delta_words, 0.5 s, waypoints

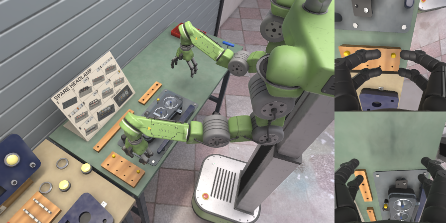R 100 961 1055, -1 100 -1, 83 0 -56, 114, tips 19 -65 147, 18 65 147, -18 65 147, -18 -65 146. L -124 986 510, 1 100 1, 86 0 -51, 30, tips 19 23 130, 18 -23 131, -18 -23 130, -18 23 131. Base. Camera 1094, 0 79 61, 100 0 0

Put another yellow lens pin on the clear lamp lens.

R right 1 tipright 1 open 1t500499500i500500500m500500500r500500500 L left 9 down 47 near 53 ccw 20 open 1t500500500i500500500m500500500r500500500 B500500500
